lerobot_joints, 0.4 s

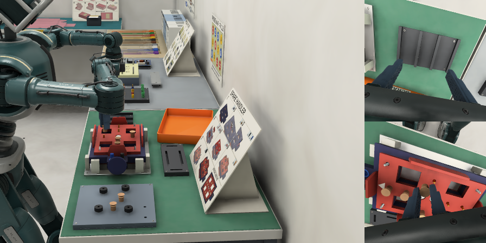R joints 86 12 -87 113 87 -93 71, 323 21 114, 1 -1 -100, -50 86 -1, 19. L joints 83 87 -79 121 91 -93 33, 349 386 139, 2 0 -100, 2 100 0, 86. Torso joints 427. Base. Camera 427 -1732 763, 9 94 -34, 100 -9 2
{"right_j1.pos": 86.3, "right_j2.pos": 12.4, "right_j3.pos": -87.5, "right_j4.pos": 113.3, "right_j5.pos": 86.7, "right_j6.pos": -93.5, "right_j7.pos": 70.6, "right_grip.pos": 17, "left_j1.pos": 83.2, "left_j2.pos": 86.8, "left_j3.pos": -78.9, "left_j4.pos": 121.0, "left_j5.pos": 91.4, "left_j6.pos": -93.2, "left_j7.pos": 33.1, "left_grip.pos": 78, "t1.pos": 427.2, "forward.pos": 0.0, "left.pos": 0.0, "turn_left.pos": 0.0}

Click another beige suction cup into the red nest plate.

{"right_j1.pos": 84.8, "right_j2.pos": 8.5, "right_j3.pos": -88.9, "right_j4.pos": 110.9, "right_j5.pos": 84.5, "right_j6.pos": -92.3, "right_j7.pos": 72.1, "right_grip.pos": 0, "left_j1.pos": 83.1, "left_j2.pos": 86.9, "left_j3.pos": -78.9, "left_j4.pos": 121.0, "left_j5.pos": 91.4, "left_j6.pos": -93.1, "left_j7.pos": 33.0, "left_grip.pos": 78, "t1.pos": 427.3, "forward.pos": -0.1, "left.pos": -0.1, "turn_left.pos": 0.0}
